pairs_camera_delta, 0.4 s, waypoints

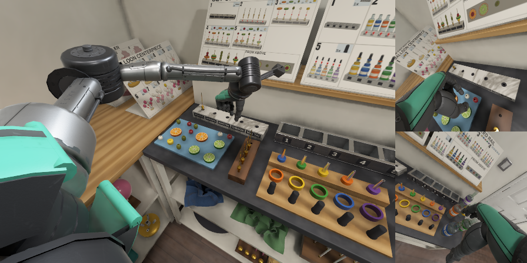R 402 91 197, 9 75 66, 65 -54 53, 96, tips 15 -12 123, 21 106 124, 4 106 125, -13 107 122, -28 104 102. L 129 -58 609, 16 72 67, 35 60 -72, 9, tips 15 -30 125, 15 -64 125, 7 -43 74, -10 -40 66, -21 -39 59. Base. Head 41 35. Camera 515, -9 -75 -66

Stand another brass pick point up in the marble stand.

R: position x=+0 y=+0 z=+0 | L: position x=+51 y=+32 z=-55 rotation rx=+0.0 ry=-0.6 rz=+0.2 grip=+1 thumb thumb_x=+0 thumb_y=+0 thumb_z=+0 index index_x=+0 index_y=+0 index_z=+0 middle middle_x=+0 middle_y=+0 middle_z=+0 ring ring_x=+0 ring_y=+0 ring_z=+0 little little_x=+0 little_y=+0 little_z=+0 | base forward=+0 left=+0 turn_left=+0.0
